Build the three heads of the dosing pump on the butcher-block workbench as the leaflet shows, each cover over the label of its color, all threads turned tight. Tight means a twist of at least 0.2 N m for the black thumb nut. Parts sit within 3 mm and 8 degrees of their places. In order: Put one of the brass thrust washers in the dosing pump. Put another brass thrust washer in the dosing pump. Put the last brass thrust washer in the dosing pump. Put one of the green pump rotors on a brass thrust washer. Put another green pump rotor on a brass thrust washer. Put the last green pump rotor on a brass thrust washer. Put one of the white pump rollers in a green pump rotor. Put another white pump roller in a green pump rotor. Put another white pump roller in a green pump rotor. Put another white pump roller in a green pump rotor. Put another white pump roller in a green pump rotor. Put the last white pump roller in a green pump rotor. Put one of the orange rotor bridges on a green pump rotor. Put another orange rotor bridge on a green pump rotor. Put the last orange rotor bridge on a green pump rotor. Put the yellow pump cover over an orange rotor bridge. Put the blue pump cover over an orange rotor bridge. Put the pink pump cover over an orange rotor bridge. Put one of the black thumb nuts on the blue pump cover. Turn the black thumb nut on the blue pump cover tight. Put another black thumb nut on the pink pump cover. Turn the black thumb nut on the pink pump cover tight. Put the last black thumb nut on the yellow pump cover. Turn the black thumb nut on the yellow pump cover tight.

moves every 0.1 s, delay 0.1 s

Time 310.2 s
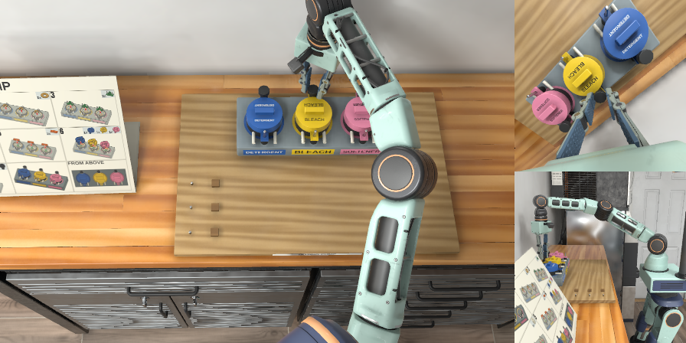C565 R537775429498600498412499547026e564716347

R502500499500522500500
R502500499500542500500
R502500499500551500500
R502500499499553499500e496498499
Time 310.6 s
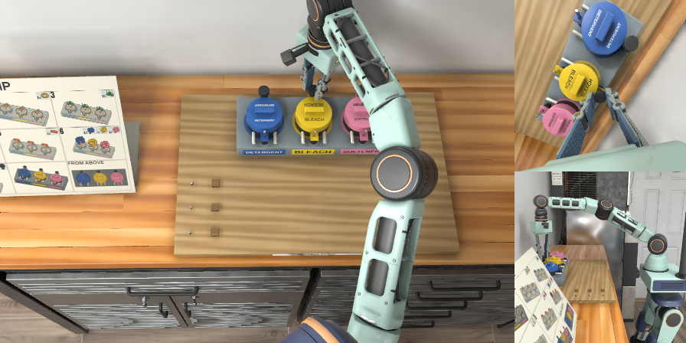C565 R537775429497600498439499579025e564715347

R502500499499553499500
R502500499500552500500
R503500499499552499500
R503500499499553499500
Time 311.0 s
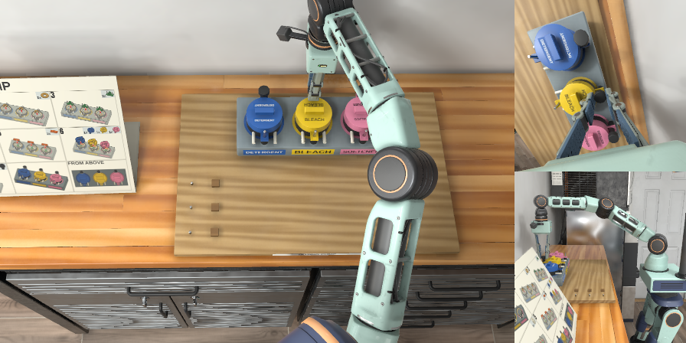C565 R537775429496600499513502599025e563713346

R503500499499553499500e496498499
R503500499499552499500
R503500499499552499500
R503500499499552500500
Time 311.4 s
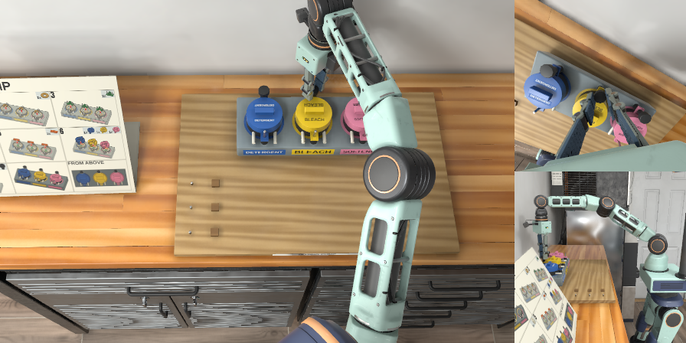C565 R537775429497600499579503561025e561711345

R503500499499553500500
R504500499499553500500
R504500499499552500500e496499500
R504500499499552499500e496500500
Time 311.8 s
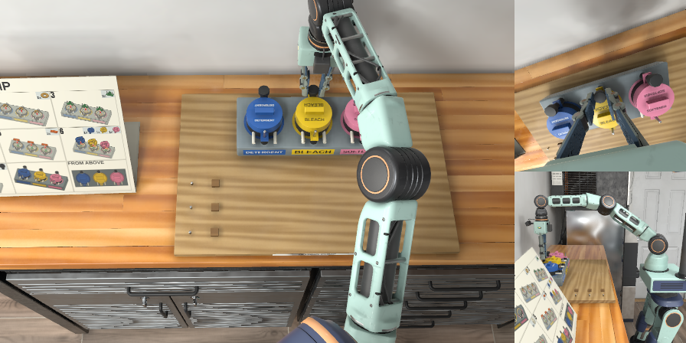C565 R536775429497600499599503486025e558708344

R504500499499553499500
R504500499499553499500
R505500499499552499500
R505500499499553499500
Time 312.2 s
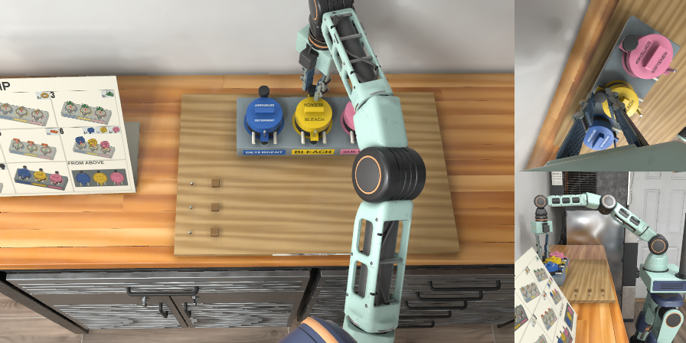C565 R536775429496600499560501420025e555707343

R505499498499553499500
R505499498499552498500
R505499498498553498500e495500501
R506499498498552498500e495501502
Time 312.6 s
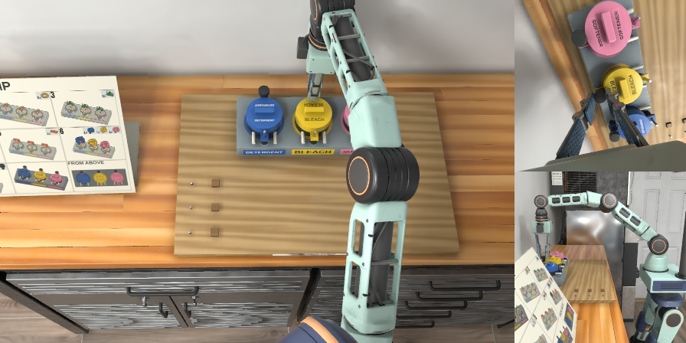C565 R536775429496600500486499401025e552705342

R506499498498553499500e493501501
R506499498498553499500e492501501
R506499498498552499500e493501501
R506499498498549499500e494501501
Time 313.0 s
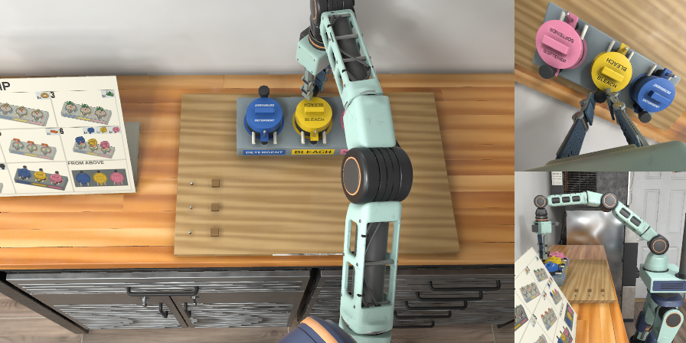C565 R536775429496600500420497440025e550705342

R506499497498531499500
hold
hold
hold
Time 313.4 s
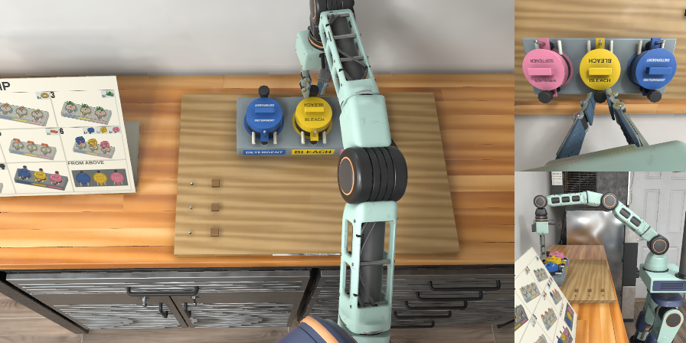C565 R536775430497600499404497473025e548704341

R506499497499501499510
R506499497499497499500
R505499498499478500500
R501500500499459500500
R500500500500450500500
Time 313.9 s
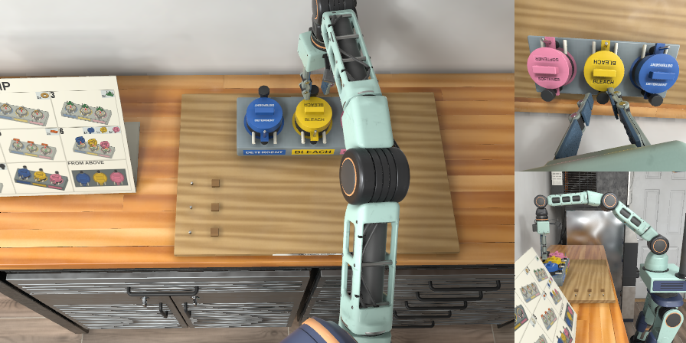C565 R537775429497600499408497461035e549704342

R499500500500449500500
R500499500500449500500
R499500501500449501500
R500500500500449501500e510504502
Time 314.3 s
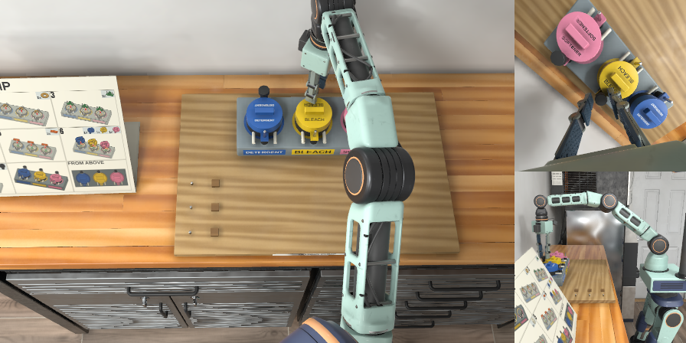C565 R537775429498600498461498408035e551705342

R500500500500449500500
R500500500500450501500
R498500500500449501500
R500501500500448500500
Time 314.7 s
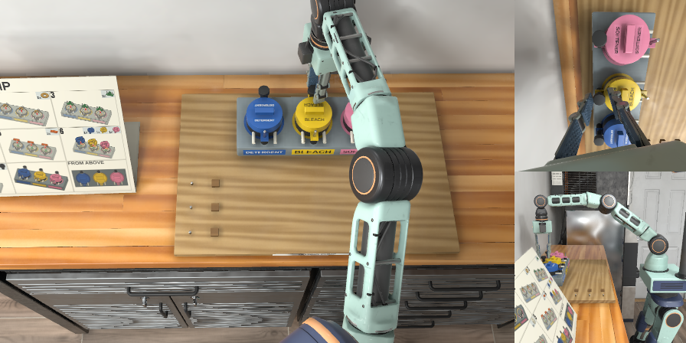C565 R537775429497600498536499407035e554707343

R500501500500449500500
R500500500500450501500
R500500500500449501500e509504502
R500500500500449500500
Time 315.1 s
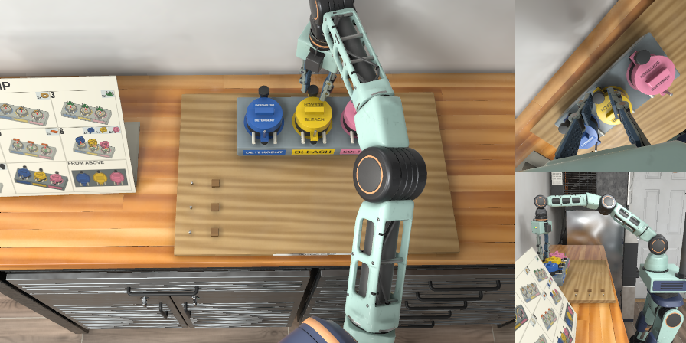C565 R537775429497600498587502451035e556708344

R500500499500449500500
R499500500500449501500
R499500500500450501500
R500500500500449500500e507506502
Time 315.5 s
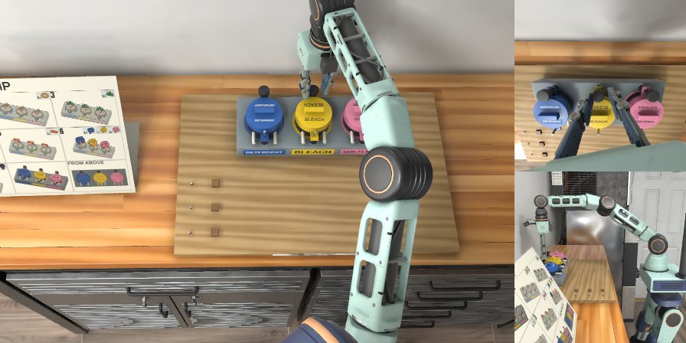C565 R537775429497600498593504536035e559710345

R500500500500449500500
R500500501500449500500
R499500501500449500500
R499500500500449501500
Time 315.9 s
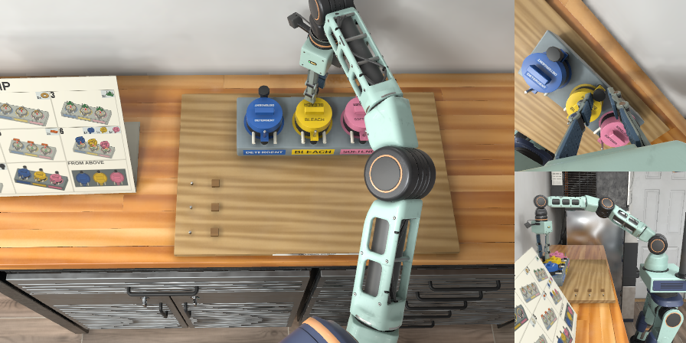C565 R538775429497600498542503591035e561712346

R500500500500448501500
R500500500500449500500e506507502
R500500500501450500500
R500500500500450500500
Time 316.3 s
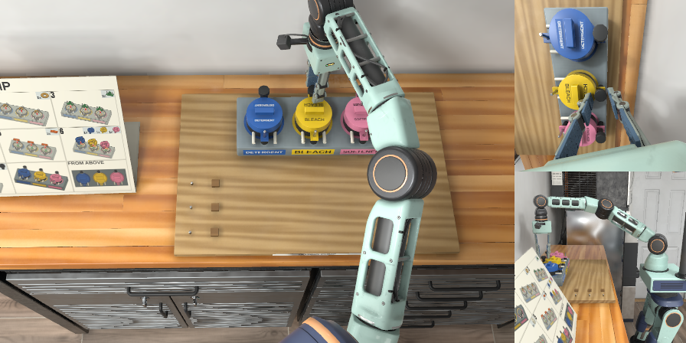C565 R537775429497600498465501594035e563714347

R500500500500453500500
R499500500500471500500
R500500500500490500500
hold
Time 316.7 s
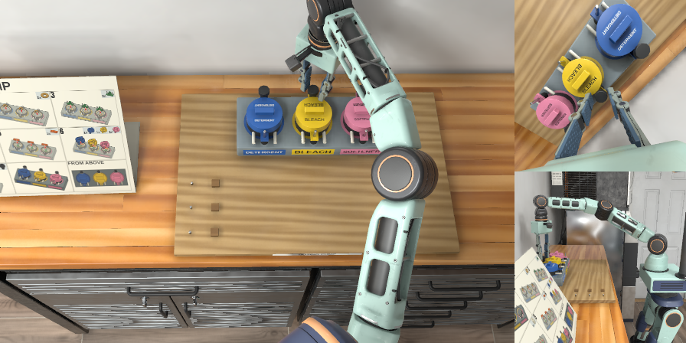C565 R537775429498600498417499555035e564715347

hold
hold
R500500500500500500481
hold
hold
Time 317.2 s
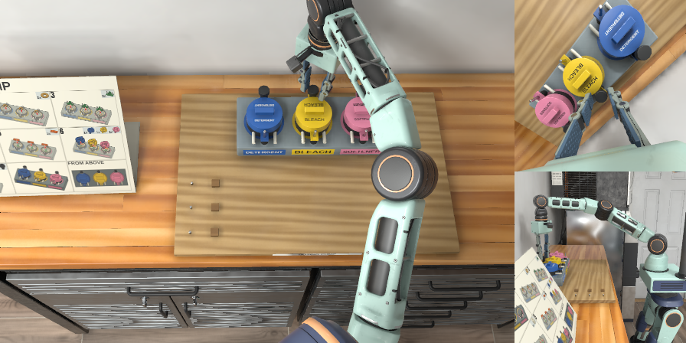C565 R537775429498600498416499554034e564715347

R502500499500504500500
R502500499500522500500
R502500499500541500500
R502500499499550500500e497497499
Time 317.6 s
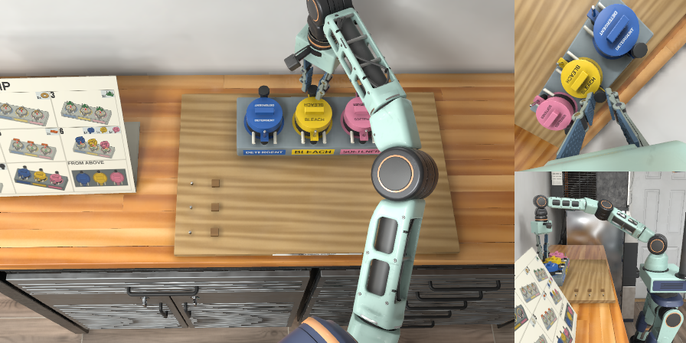C565 R537775429497600498424499565025e564715347

R502500499499551499500
R502500499499551499500
R502500499499551499500
R502500499499552499500e496498499
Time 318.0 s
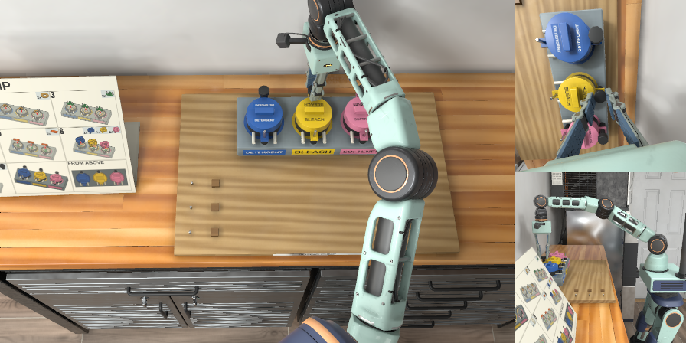C565 R537775429496600498489501599025e563713346

R502500499499552499500
R503500499499552499500
R503500499499552499500
R503499499499552499500
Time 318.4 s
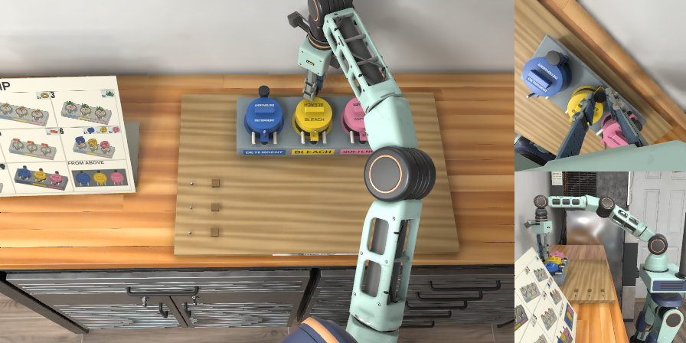C565 R537775429497600499562503578025e561711345

R503499499499552499500
R503499499499552499500e496498499
R504499499500551499500
R504499499500551499500
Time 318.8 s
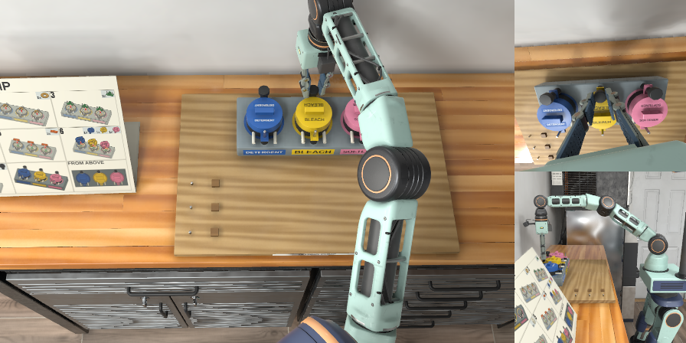C565 R537775429497600498599504511025e558709344

R504499499500552499500
R504499499499551499500
R505499499499552499500
R505499499499553499500e496498499
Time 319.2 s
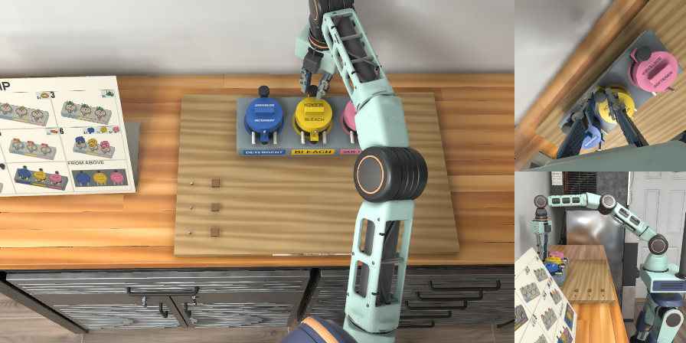C565 R536775429496600499580502439025e556707343

R505499499499552498500e496499499
R505499498499552498500
R505499498499552498500
R506499498498552498500
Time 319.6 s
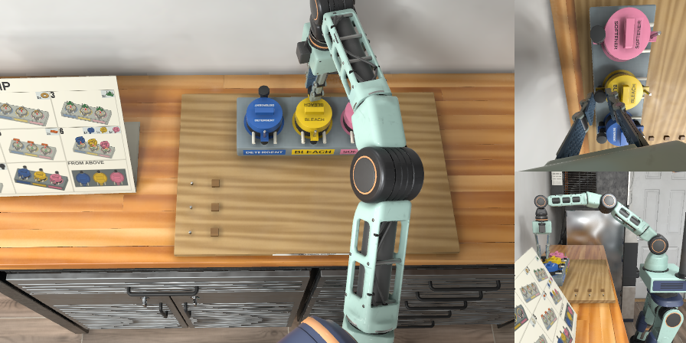C565 R536775429496600499514500401025e554706342

R506499498498552498500
R506499498498552498500
R506499498498552499500
R506499498498552499500e496502501
